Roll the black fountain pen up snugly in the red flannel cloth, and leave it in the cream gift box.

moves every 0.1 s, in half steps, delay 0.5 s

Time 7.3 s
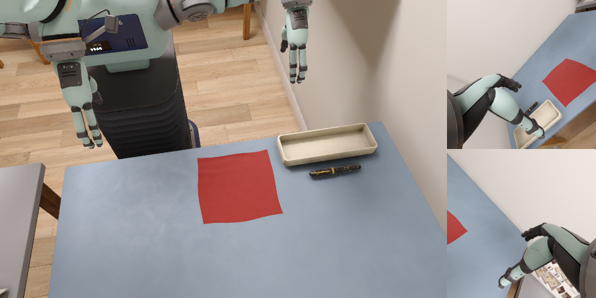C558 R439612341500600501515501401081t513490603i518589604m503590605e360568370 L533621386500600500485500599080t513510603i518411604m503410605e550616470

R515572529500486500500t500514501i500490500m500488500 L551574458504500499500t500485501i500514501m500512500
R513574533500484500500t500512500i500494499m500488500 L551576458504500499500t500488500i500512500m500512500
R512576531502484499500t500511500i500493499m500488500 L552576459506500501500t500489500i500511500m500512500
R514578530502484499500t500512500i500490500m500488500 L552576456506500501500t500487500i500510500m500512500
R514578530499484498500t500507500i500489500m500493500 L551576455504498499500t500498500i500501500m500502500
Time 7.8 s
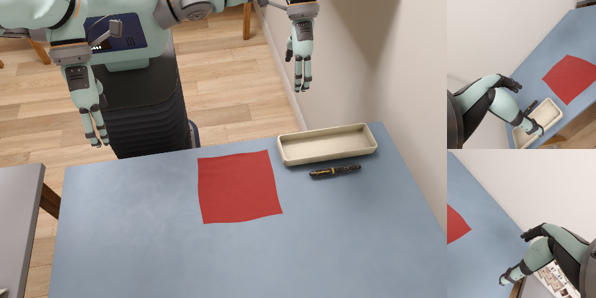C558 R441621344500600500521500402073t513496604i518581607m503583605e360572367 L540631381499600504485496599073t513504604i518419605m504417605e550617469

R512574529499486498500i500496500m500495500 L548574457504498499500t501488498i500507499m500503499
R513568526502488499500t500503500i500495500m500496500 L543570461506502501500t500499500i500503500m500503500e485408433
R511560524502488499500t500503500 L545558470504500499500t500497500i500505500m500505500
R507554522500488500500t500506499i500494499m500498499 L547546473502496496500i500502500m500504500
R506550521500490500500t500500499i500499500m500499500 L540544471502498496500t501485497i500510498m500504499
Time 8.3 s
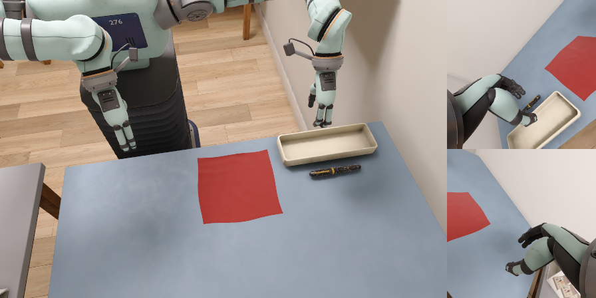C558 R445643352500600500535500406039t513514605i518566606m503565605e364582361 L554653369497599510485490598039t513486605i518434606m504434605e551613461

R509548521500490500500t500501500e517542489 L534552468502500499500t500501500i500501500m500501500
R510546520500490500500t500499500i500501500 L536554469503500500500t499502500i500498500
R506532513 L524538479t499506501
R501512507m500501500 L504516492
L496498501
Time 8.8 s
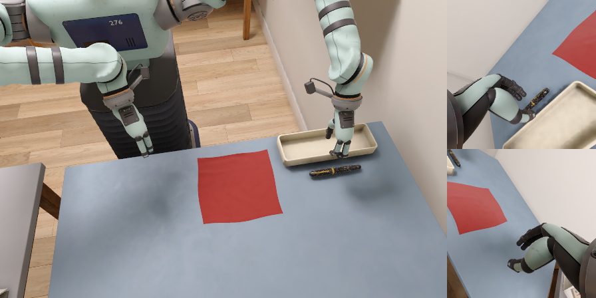C558 R448660358500600500545500411029t513518604i518560605m504561605e370591358 L566670360497599515484484598027t513480604i518441605m504439605e543591438

hold
hold
hold
R497496500
R497494500 L494492502
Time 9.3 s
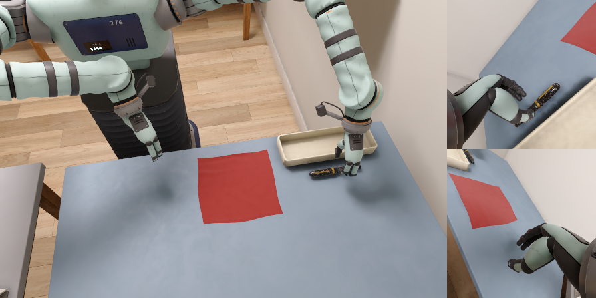C558 R450668361500600500549500413031t513517604i518561605m504561605e373596357 L572679355497599517485483597030t513482604i518440605m504439605e541596427

hold
hold
hold
hold
L502518499
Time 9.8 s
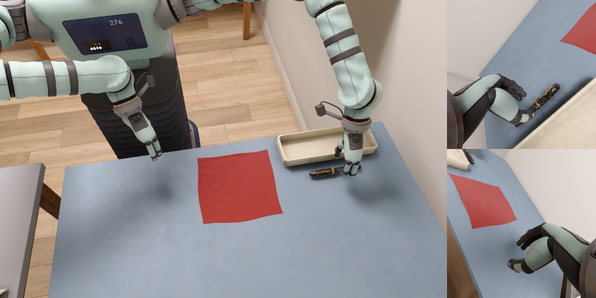C558 R450667361500600500549500413031t513517604i518561605m504562605e373596357 L572678355497599517484483597030t513482604i518440605m504439605e541596427

L503538498500498500500
L502530499499498498500
hold
hold
L495494504
hold
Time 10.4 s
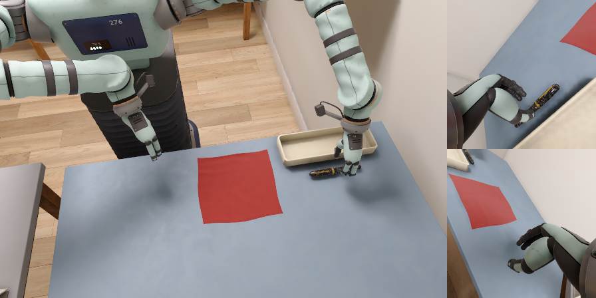C558 R450667361500600500549500413031t513517604i518561605m504562605e373596357 L572682354497599517484483597030t513482604i518440605m504439605e541598425

hold
R498500501
R498510501e507492502 L497508502502500499500e499514493
R498522501502498499500e515486506 L497522502e505530496
R498524501e517488505 L498526501e512540506
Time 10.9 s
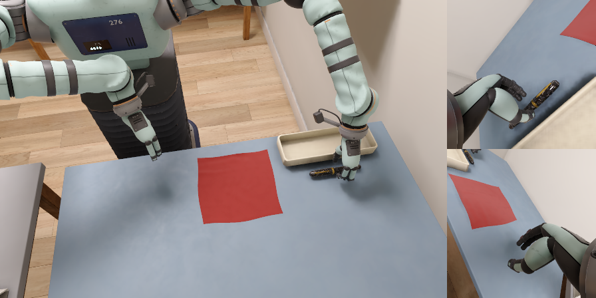C558 R450667361500600500549500413031t513517604i518561605m504562605e373596357 L572685354498599516484483597030t513482604i518440605m504439605e541599424

R497514500e515486509 L498514501e513532510
R497498502497500500500e510482510 L497494502498500501500
Re508488507
hold
L497496502
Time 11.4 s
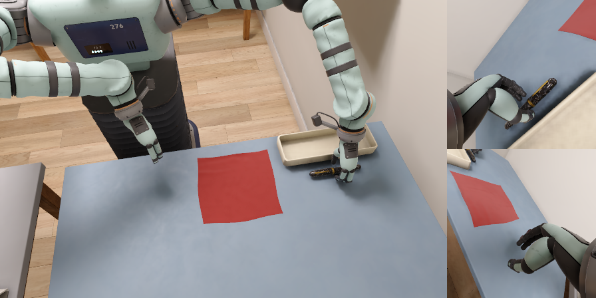C558 R450672361500600501550501413031t513517604i518561605m504562605e375594358 L572690354498598517484483597030t513482604i518440605m504439605e542604425

hold
L497498500
L497502500
L498506501
Li500498501
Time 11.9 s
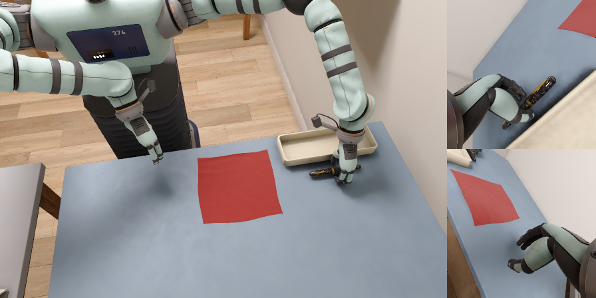C558 R450672361500600500550500413031t513517604i518561605m504562605e377591359 L572689354497599517484483597030t513482604i518440605m504439605e543605427

hold
Li500497501m500499501
Li500496501
L498502504t500495500i500501501m500503501
L498498504t500490500i500507501m500509501
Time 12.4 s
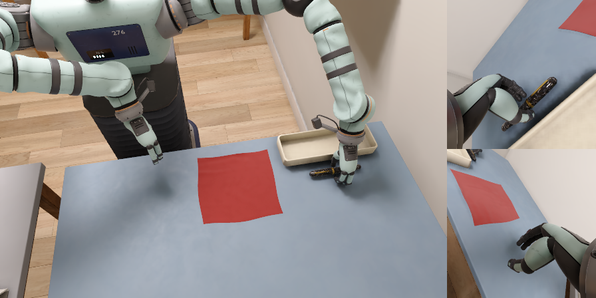C558 R450672361500600500550500413031t513517604i518561605m504562605e377591359 L572690354497599516484484597028t513482604i518442604m504440605e543605425

L499496506t500497500i501500500m500501500
L498496507t501493499i500505499m500502499
Lt501489497i500507498m500503498
Lt501487496i499509498m500505499
L497496502
Li500509498m500504499
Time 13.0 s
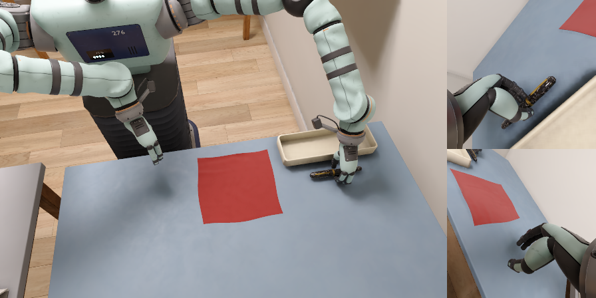C558 R450672361500600500550500413031t513517604i518561605m504562605e377591359 L573690353497599516484484597018t513476605i518445606m504445606e543605426

hold
Li500508497
L497498502
hold
hold
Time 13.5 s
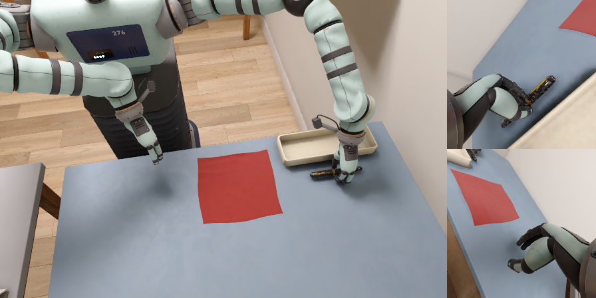C558 R450672361500600500550500413031t513517604i518561605m504562605e377591359 L573690354497599517484483597015t513474604i518447605m503446605e543605426

L497470502
L494444502
L474434503
L451438503497500500500
L426462500494502499500e495468522
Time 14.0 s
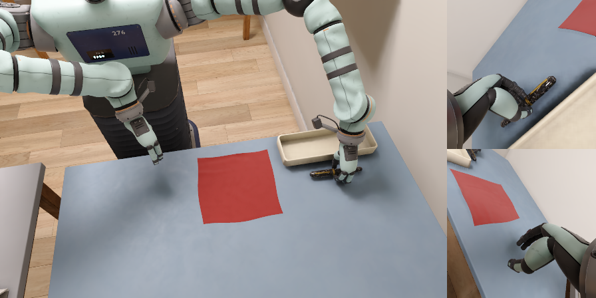C558 R450672361500600500550500413031t513517604i518561605m504562605e377591359 L573690354497599517484483597015t513474604i518447605m503446605e543605426

L406490501494502499500e489468509
L398502500494502499500e485468497
L396504498492502499500
L398504500492502499500e460450466
L399504501494502499500e455454459
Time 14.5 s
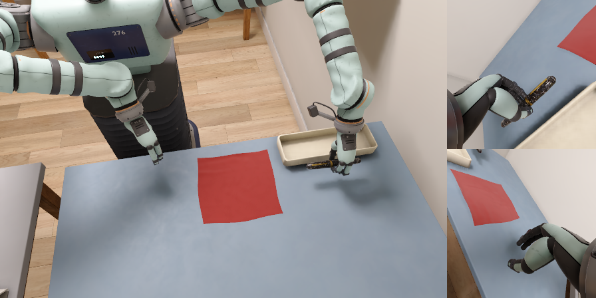C558 R450672361500600500550500413031t513517604i518561605m504562605e377591359 L563677353498599514484486598015t513474604i518447605m503446605e543597433

L397506502496502501500e476482473
L396506501493502501500e505514491
L398506500492502499500e511524488
L402504499492502499500e500516474
L412502498493500501500
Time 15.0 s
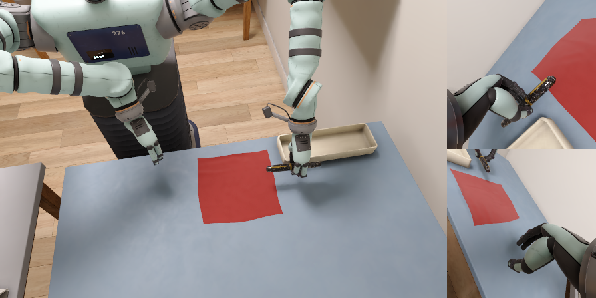C558 R450672361500600500550500413031t513517604i518561605m504562605e377591359 L536679352500600508486492599015t513474604i518447605m503446605e534585428

L429502500494500502500
L460500501e499514483
L488498502e503508495
hold
hold
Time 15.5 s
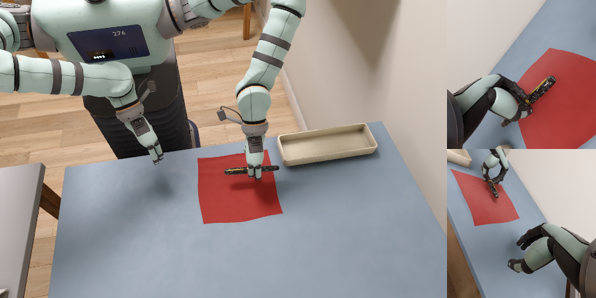C558 R450672361500600500550500413031t513517604i518561605m504562605e377591359 L509681352501600501488499599015t513474604i518447605m503446605e534588423

hold
L497496500
L497504500
L497522502500498500500
L497532502
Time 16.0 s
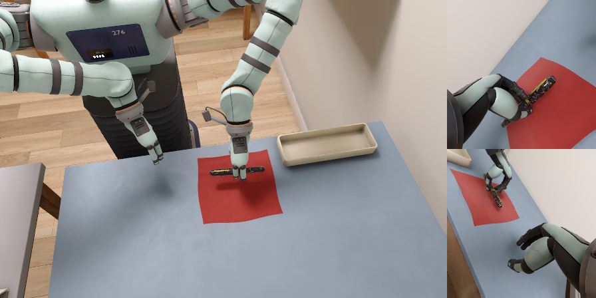C558 R450672361500600500550500413031t513517604i518561605m504562605e377591359 L504682352500600500488500599015t513474604i518447605m503446605e534590421

L497530502
L497520502
hold
hold
hold
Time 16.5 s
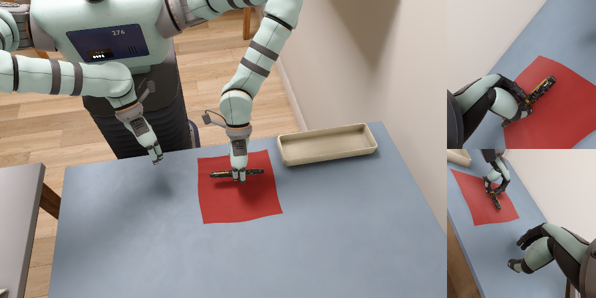C558 R450672361500600500550500413031t513517604i518561605m504562605e377591359 L504687351500600500487500599015t513474604i518447605m503446605e534592418

hold
Lt501494499i500504499m500502499
Lt500499500i500501500m500501500
Lt500501500i500499500m500499500
Lt500501500i500498500m500498500
L498498501t500502500i500498500m500497500
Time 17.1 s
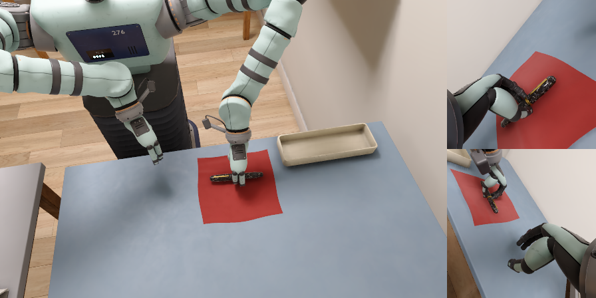C558 R450672361500600500550500413031t513517604i518561605m504562605e377591359 L504690352500600500487500599015t513474604i518447605m503446605e534594417

Lt500502500i500497500m500497500
Lt500505500i500495500m500495500
hold
Li500497500
Lt500502500
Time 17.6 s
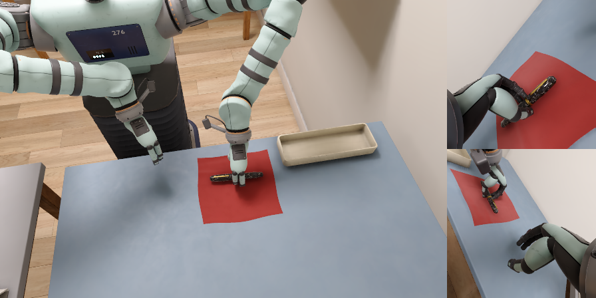C558 R450672361500600500550500413031t513517604i518561605m504562605e377591359 L504690352500600500487500599020t512477604i518445605m503444605e534594417

R511502501 L500484503
R537512501 L500462503
R562520504501500502500 L509456511499502498500
R579526503 L530464528499508498500
R588530504 L551480541502512499500
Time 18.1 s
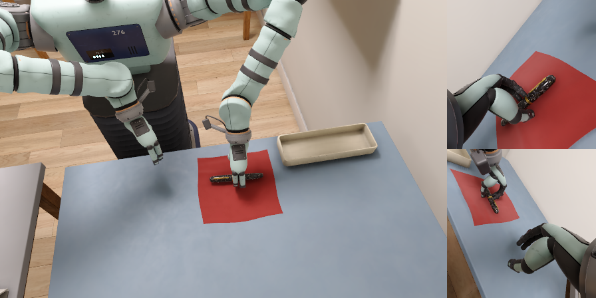C558 R450672361500600500550500413031t513517604i518561605m504562605e377591359 L504690351500600500487500599029t512481604i518440605m503439605e534594417

R591530505 L565496556503516500500
R582526504 L565504556502516499500e551556600
R567522503502502499500e549550517 L552506546502514499500
R542514502e530542509 L530504532502510499500e538600577
R516504500e512522503 Le517558538
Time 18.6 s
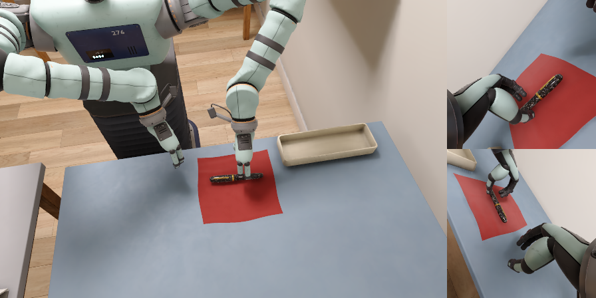C558 R468679361499600501550501413031t513517604i518561605m504562605e393599362 L511682357501600500492500600030t512482604i518440605m503439605e539592430

L499496506502502499500
hold
L498496504500500500500
hold
hold
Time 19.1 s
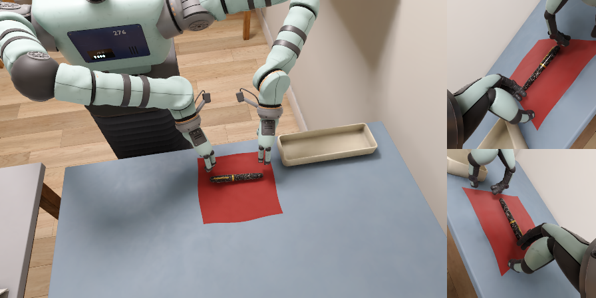C558 R483685362498600502549502413031t513517604i518561605m504562605e405609366 L522684366500600501503499600030t512482604i518440605m503439605e550612453

hold
L497494502
R495496504
L498494504
hold
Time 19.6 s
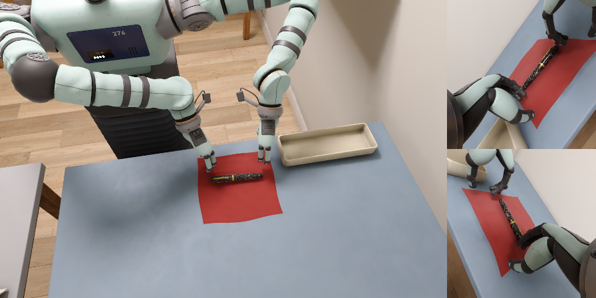C558 R483684362499600502549502413031t513517604i518561605m504562605e405609366 L522684367500600501503499600030t512482604i518440605m503439605e550613453

hold
hold
R498514501499498498500 L499514506
R498528504 L501530507e498488478
R498530504 L501528504e503508488
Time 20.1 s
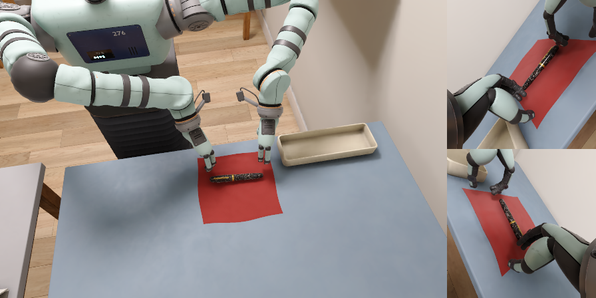C558 R483684362499600502549502413031t513517604i518561605m504562605e405609366 L522684367500600501503499600030t512482604i518440605m503439605e550613453

R498524501 L500520503e505522493
R498512501 L498512504
hold
Li500499501
Li499499501m500499501
Rt500502500i500498500m500498500 Lt501498501i500501501m500502501
